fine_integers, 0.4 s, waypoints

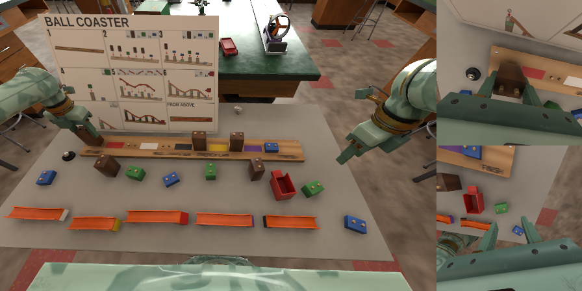R 397 -340 955, -1 -1 -100, 42 -91 0, 50. L 543 501 846, 0 0 -100, -2 -100 0, 50. Base. Head 1 54. Camera 157 2 1320, 59 1 -81, 2 -100 0
39693,-34023,95474,30635,6745,-220,4956,54275,50051,84592,31405,-246,-45,4956,0,0,0,229,9438

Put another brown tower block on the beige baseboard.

39673,-34048,95450,30637,6744,-216,4956,54175,50059,83576,31409,-229,-36,3600,-1,0,0,229,9438
